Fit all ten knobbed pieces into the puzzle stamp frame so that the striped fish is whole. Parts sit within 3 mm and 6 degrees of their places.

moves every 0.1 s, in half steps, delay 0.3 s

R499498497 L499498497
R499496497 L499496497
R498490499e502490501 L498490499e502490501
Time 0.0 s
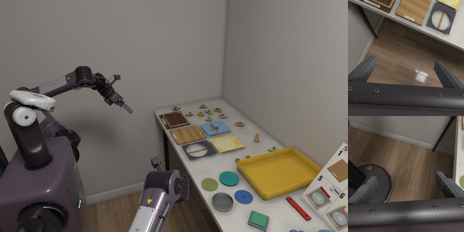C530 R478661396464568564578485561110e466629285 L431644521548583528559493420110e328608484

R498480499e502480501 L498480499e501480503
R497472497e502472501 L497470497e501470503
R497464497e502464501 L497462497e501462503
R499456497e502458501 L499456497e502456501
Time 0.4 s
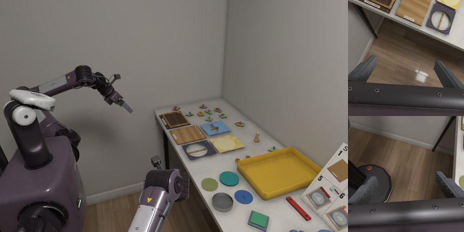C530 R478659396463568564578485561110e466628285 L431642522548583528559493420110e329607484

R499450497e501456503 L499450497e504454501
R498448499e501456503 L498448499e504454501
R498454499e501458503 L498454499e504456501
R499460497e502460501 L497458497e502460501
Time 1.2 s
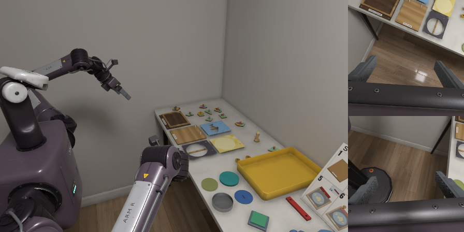C530 R478641396463568564578485561110e466611285 L431623521548583528559493420110e329590483

R497456497e500456500 L497456497e501458503
R499456497e502458501 L498454499e502456501
R499458497e501460503 L498458499e504458501
R499462497e501462503 L499462497e501462503
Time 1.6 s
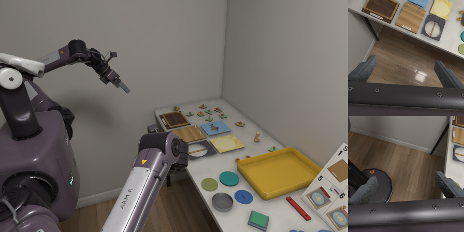C530 R478630396463568564578485561110e466599285 L431613521548583528559493420110e329579483

R498462499e502462501 L499462497e501462503
R498462499e502462501 L499462497e501462503
R497462497e502462501 L497460497e501460503
R497460497e502460501 L497458497e501458503
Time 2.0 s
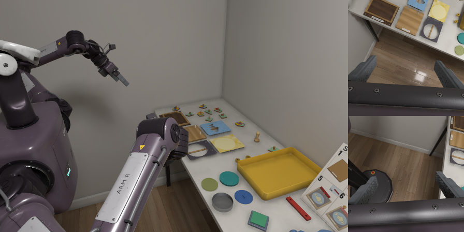C530 R478622396463568564578485561110e466593285 L431605522548583528559493420110e329572483

R499456497e502458501 L497456497e502456501
R499458497e501458503 L499458497e502458501
R499460497e501460503 L498460499e503460503
R496460499e502462501 L498460499e503460503
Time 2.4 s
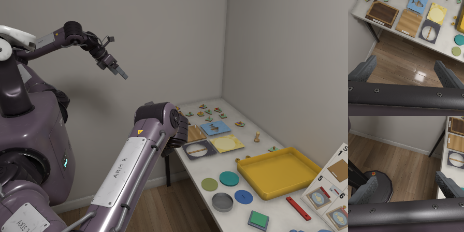C530 R478614396464568564578485561110e466584285 L431596521548583528559493420110e329563483

R496460499e502462501 L499460497e501460503
R499460497e502460501 L497460497e501460503
R499462497e500460500 L497462497e501460503
R497470497e500462500 L499468497e501462503
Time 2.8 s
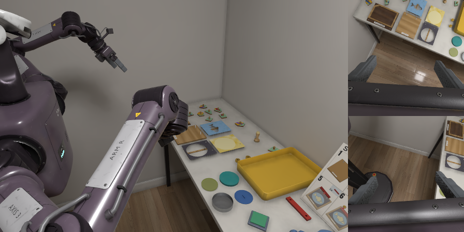C530 R478605396463568564578485561110e466575285 L431588522548583528559493420110e329554483

R497478497e500472500 L499478497e501472503
R499488497e502486501 L497486497e501486503
hold
hold
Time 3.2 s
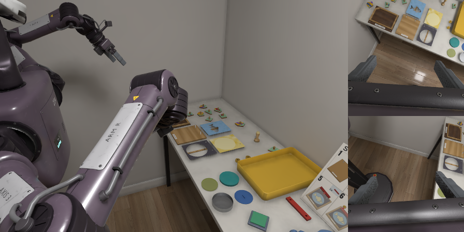C530 R478597396464568564578485561110e466567285 L431580522548583528559493420110e329546484

hold
hold
R507496498500514500500
R518496497501528503496
R523498495501532503500
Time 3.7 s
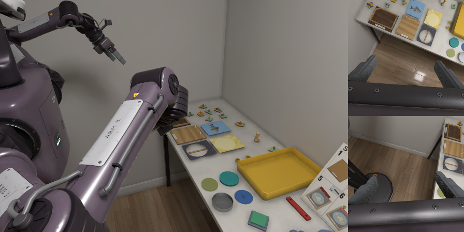C530 R478597396463568564578485561110e466565285 L431580521548583528559493420110e328544484

R525498495501534503489
R527498496501536503500 L499498497
R527498496501538504482
R524498497501536504500
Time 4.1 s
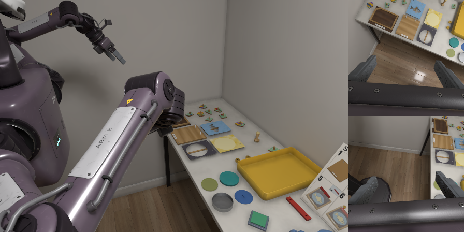C530 R482597395476567570589486544110e463567281 L431579521548583528559493420110e328544484

R525498495501536503492
R527498494501536503500
R525498493501536503493
R525498493502536501500
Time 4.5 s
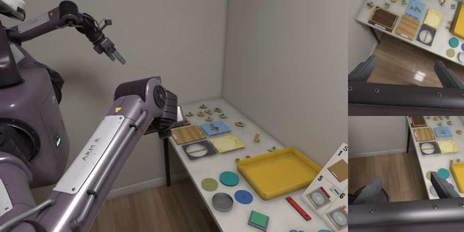C530 R488596395494566574598489518085e460569277 L431579521548583528559493420110e328544484

R525498493502536501493
R527496494501536503500
R525498493501534503492
R525498493504536501500
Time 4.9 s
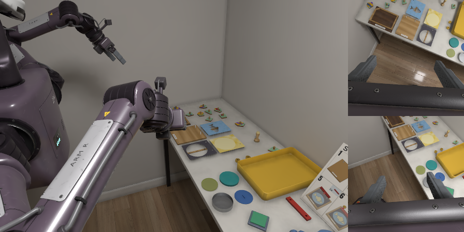C530 R495596394514566574599491490071e457570275 L431579521548583528559493420110e329544484

R526498492504536501493e504492506
R524498491502536501500e510486509
R524498491502536501493
R524498491504536501500
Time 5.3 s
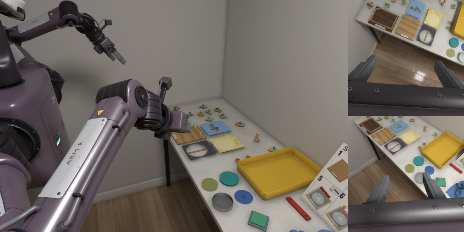C530 R502596393535564568591493460055e458569276 L431579521548583528559493420110e329544484

R526498492504536501492
R524498491502536501500
R525498489502536501493
R525498489502536501500
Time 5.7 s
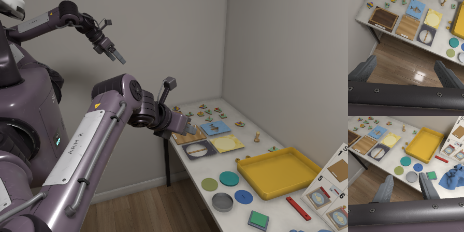C530 R507596391550564559579495439041e460567278 L431579521548583528559493420110e328544484

R523500488502536501500
R523498488504536499500e521468538
R523498488504536499500e516454541
R521496488503534499500e515452545
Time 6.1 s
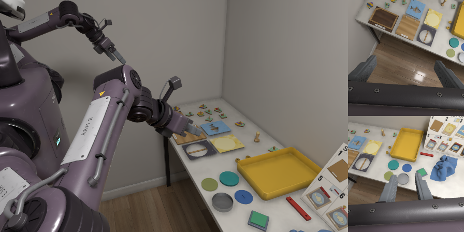C530 R514596389565563542556497417033e468563287 L431579521548583528559493420110e328544484

R518496489503532499500e512452546
R516498490503528499500e507456542
R511498491502522501500e503462535
R504500493500512500500e502478520
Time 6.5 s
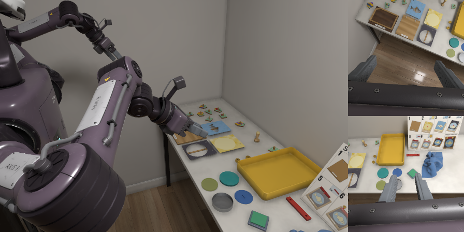C530 R518596387574562528536499407033e470555294 L431579522548583528559493420110e328544484

Re500492506
hold
hold
R499498497
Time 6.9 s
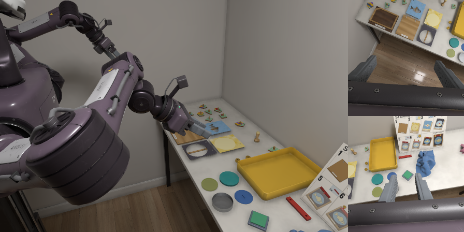C530 R521596386577561518523500403033e471547301 L431580522548583528559493420110e328544484

hold
R499516496499496504500e497504489
R502548492499486508500e490514472
R507574490498480514500e491532457
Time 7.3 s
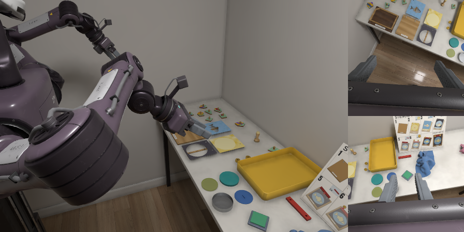C530 R521596386577561518523500403033e471547301 L431579522548583528559493420110e328544484

R509592484494474517500e494556454
R509602484494472517500e495568456
R509604486493472517500
R509604486491472516500
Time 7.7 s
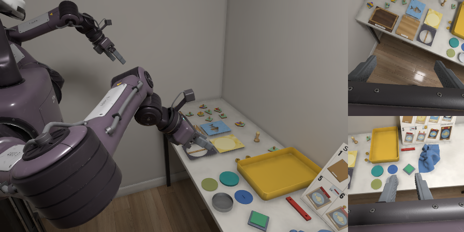C530 R522608385569568525534500406033e469551296 L431579522548583528559493420110e328544484

R506602487491470516500
R507602485491470516500
R507600483489472515500
R507602483489472515500e515520518
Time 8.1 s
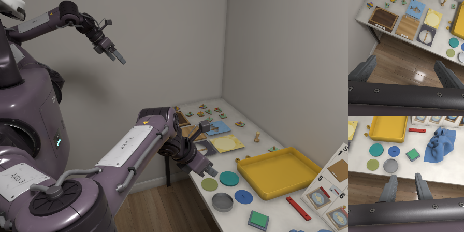C530 R525634382551579534556500417033e468566288 L431579521548583528559493420110e328544484

R507602483487472513500
R509598484486472510500
R507596485487474513500
R507586485488476511500
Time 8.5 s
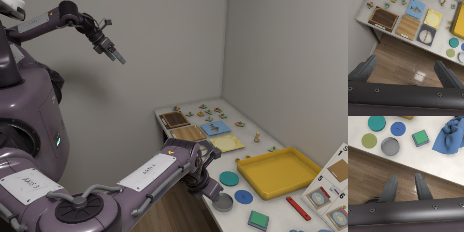C530 R527654379536586536571500429033e470570289 L431579521548583528559493420110e328544484

R506570487489480507500
R502546488492486504500
R500518494
hold
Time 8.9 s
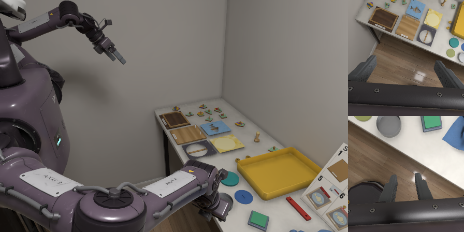C530 R529677376520592532584501445033e476577299 L431579522548583528559493420110e328544484

hold
hold
hold
hold
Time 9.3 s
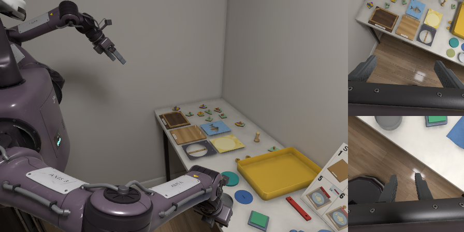C530 R529679375519593532585500448033e477578300 L431579521548583528559493420110e328544483

hold
R497498497
hold
hold
hold
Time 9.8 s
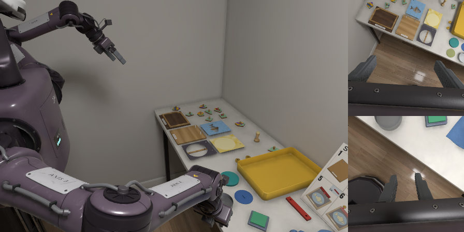C530 R530679375519593532585500448033e477578300 L431579522548583528559493420110e328544484

hold
B503499502
B507499505
B512498508
B517497511
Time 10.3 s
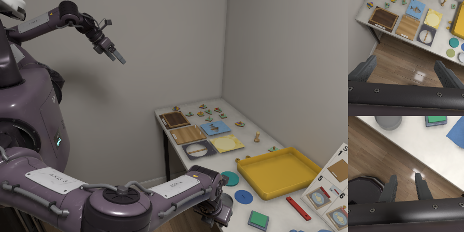C530 R530679375519593532585500448033e477578300 L431579522548583528559493420110e329544483

B523495514
B527495517
B531494520
B535494523
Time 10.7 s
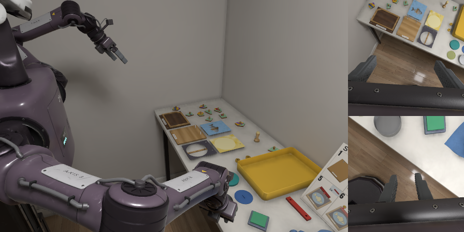C530 R535679380518593532587500450033e484578303 L433579523548583529561493421110e331544483

B539493526
B543493528
B546492530
B548492531
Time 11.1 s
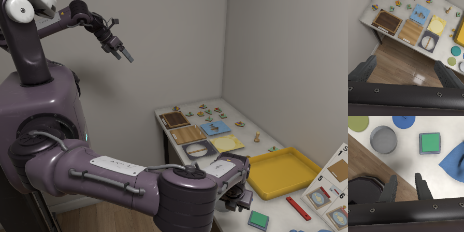C530 R550679391516593533590500456033e502578310 L439579528546583533566493426110e339544481

B550491532
B552491534
B553491535
B554491535
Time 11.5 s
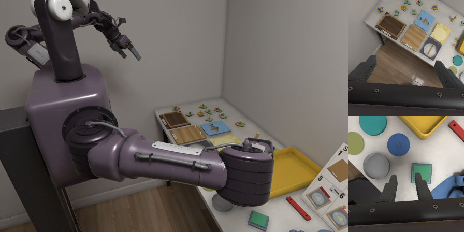C530 R570679410513593535593500464033e529578324 L446579535542583537573493432110e351544479

B555491535
B555491536
B554491535
B553491534
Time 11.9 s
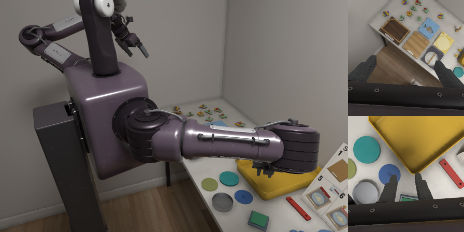C530 R590679432509593536597500475033e558578342 L453579544538583541580493440110e364544478

B552492533
B550492533
B547492531
B544492529
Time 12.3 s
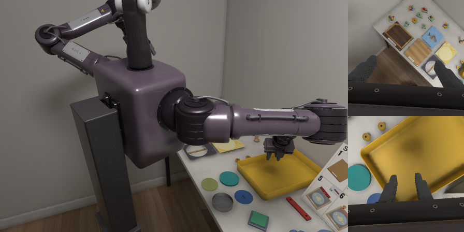C530 R608679458505593537599500485033e586578365 L460579554533583545586493449110e378544478

B541493527
B537493525
B534494522
B530495519
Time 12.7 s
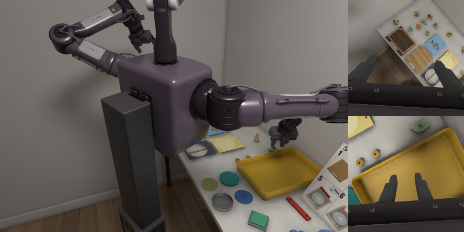C530 R620679481502593537600500495033e608578387 L464579563529583548590493458110e390544480

B525496516
B520496513
B515497510
B510498507
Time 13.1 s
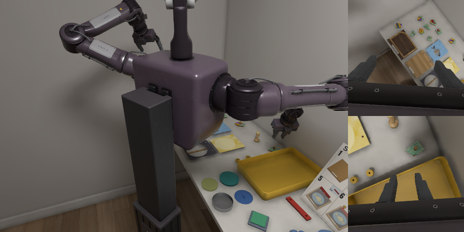C530 R628679498499593537600500501033e623578404 L467579569526583550593493464110e399544481

B505499504
hold
hold
hold
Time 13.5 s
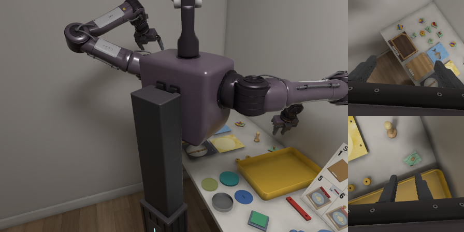C530 R631679505498593537600500504033e629578413 L468579572524583550594493467110e403544482

hold
hold
R508522507500494500500
R516546516500488500500
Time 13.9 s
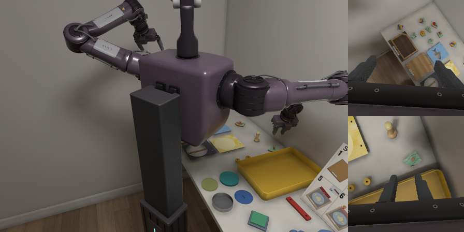C530 R630679505498593537600500504033e629578413 L467579572524583550594493467110e403544483

R519562521500484500500
R522564524500482500500
R518562523500482500500
R512556521501486498500
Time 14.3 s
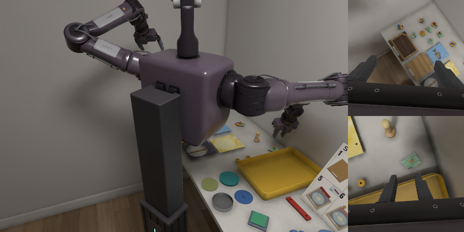C530 R634688509495593536599500512033e628583420 L467579572524583550594493467110e403544483

R505546516501490498500
R501536511
R499520504502498501500
hold
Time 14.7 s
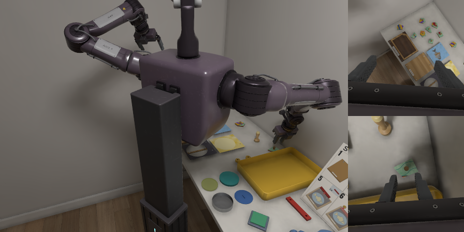C530 R637700513492593535598500522033e625589428 L468579572524583550594493467110e403544483

hold
hold
hold
R498522506
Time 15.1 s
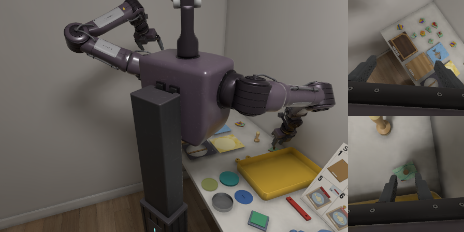C530 R636703515491593536597500524033e622593432 L467579572524583550594493467110e403544483

R496542511499500497500
R494544511
R497528510
R497514503
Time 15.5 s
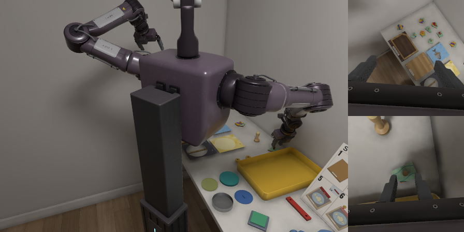C530 R636707516491593536597500524033e621595433 L467579572524583550594493467110e403544483

hold
hold
R501498498500500500467
hold
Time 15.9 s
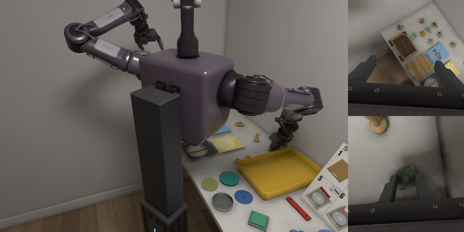C530 R636713518492593535597500524033e617600438 L467580572524583550594493467110e403544483

hold
hold
hold
hold
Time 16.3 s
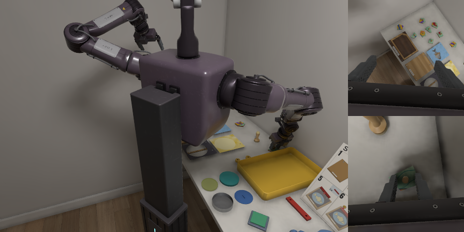C530 R636713518492593535597500524033e617600438 L467579572524583550594493467110e403544483

hold
hold
hold
hold
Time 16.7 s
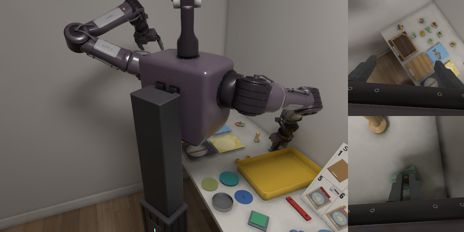C530 R636713518492593535597500524010e617600438 L467579572524583550594493467110e403544483

hold
hold
R499498496
hold
R499498496
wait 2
R501472498500510500500
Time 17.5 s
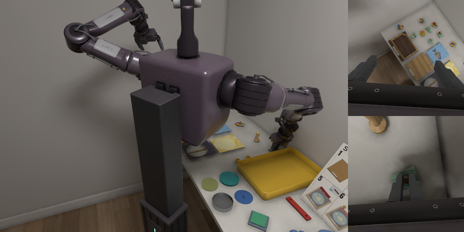C530 R636713518492593535597500524010e617600438 L467579572524583550594493467110e403544483

R501448498500520500500
R501436496500530500500
R500434494501536503500
R500432494500538500500
R497434495500536500500
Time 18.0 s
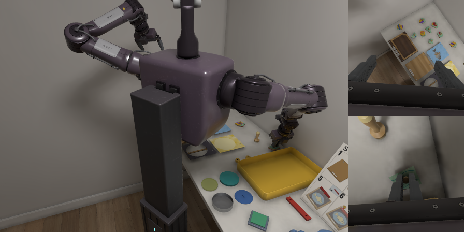C530 R636707518495593535599499517010e620596435 L467580572524583550594493467110e403544483

R496436494500536500500
R496436494499538502500
R492434493499538502500e506472496
R489436490500538500500e504468499
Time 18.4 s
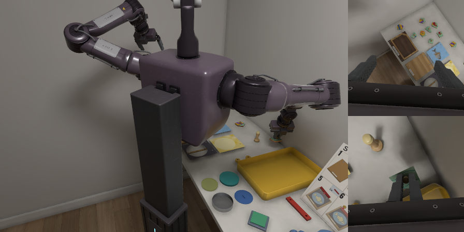C530 R635692517504593536599500489010e625589428 L467579572524583550594493467110e403544483

R485438489500538500500e503476497
R479440487500538500500
R473442485500536500500
R468450483498536499500
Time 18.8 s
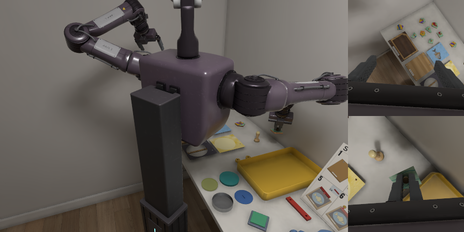C530 R633677516515593533590500457010e627582424 L467580572524583550594493467110e403545483

R460456481497538501500
R450466478499538502500
R445480474500538500500e488486530
R442490471500538500500e486476542
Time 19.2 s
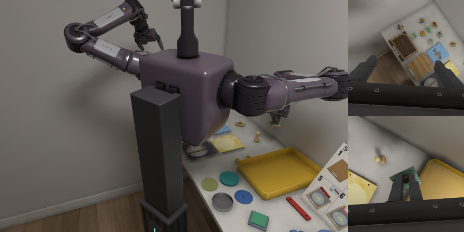C530 R627665513524593527575500433010e627578425 L467579572524583550594493467110e403544483

R444496465500538500500e483466541
R446500459500538500500e481466538
R452500453499540502500e480464536
R458500447499540502500e480460529
